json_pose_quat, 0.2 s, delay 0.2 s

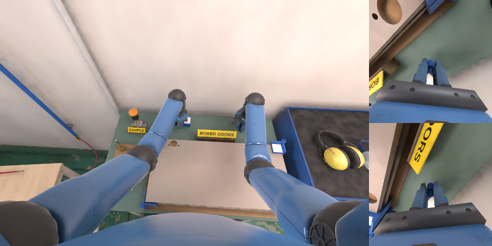R 581 -302 908, 1 0 -100, 81 59 1, 20. L 600 32 909, 0 0 -100, 79 62 0, 20. Base. Head 0 57. Camera 101 0 1703, 54 0 -84, 0 -100 0
{"right": {"position": [0.581, -0.302, 0.908], "rotation": [0.002, 0.451, 0.892, 0.002], "gripper": 0.020}, "left": {"position": [0.600, 0.032, 0.909], "rotation": [0.001, 0.436, 0.900, 0.000], "gripper": 0.020}, "base": [0.000, 0.000, 0.000], "head": [0.000, 0.998]}

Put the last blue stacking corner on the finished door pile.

{"right": {"position": [0.580, -0.302, 0.975], "rotation": [0.001, 0.451, 0.892, 0.001], "gripper": 0.015}, "left": {"position": [0.599, 0.032, 0.975], "gripper": 0.015}}
